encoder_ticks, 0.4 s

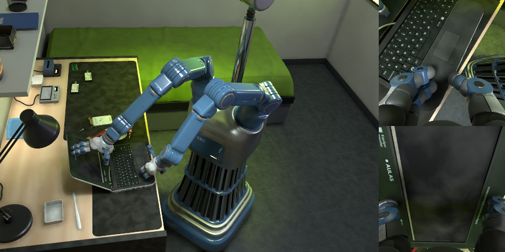R joints -23 65 -52 89 -9 5 52, 640 -321 103, 50 -41 -76, 59 -48 65, 115, tips 0 -82 109, 15 82 110, -15 81 110. L joints -27 67 -19 86 53 41 -34, 496 -107 50, -7 -54 -84, -99 16 -3, 19, tips 0 22 116, 15 -20 117, -14 -19 116. Torso joints 137. Camera 1386 570 1324, -65 -37 -67, -56 82 9
1781,2789,1460,3056,1946,2102,2640,115,0,-82,109,15,82,110,-15,81,110,1740,2813,1831,3025,2646,2509,1660,19,0,22,116,15,-20,117,-14,-19,116,137

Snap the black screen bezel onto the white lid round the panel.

1784,2793,1461,3049,1946,2106,2640,115,0,-83,108,15,83,110,-15,82,109,1746,2834,1830,3009,2643,2518,1668,28,0,22,116,15,-20,118,-35,-37,120,136
